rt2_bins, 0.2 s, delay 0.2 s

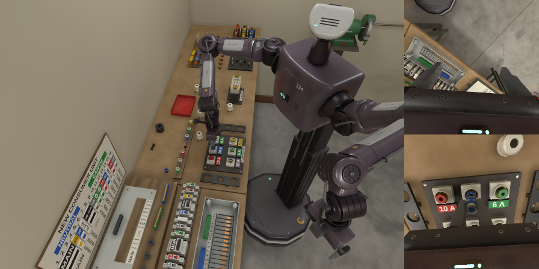R 386 -216 94, 0 0 -100, -59 -81 0, 20. L 403 481 470, 0 0 -100, 0 100 0, 110. Base. Camera 771 594 1249, -24 -59 -77, -90 43 -5

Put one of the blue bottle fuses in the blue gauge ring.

0 128 128 123 128 128 128 232 128 128 128 128 128 128 0 128 128 128
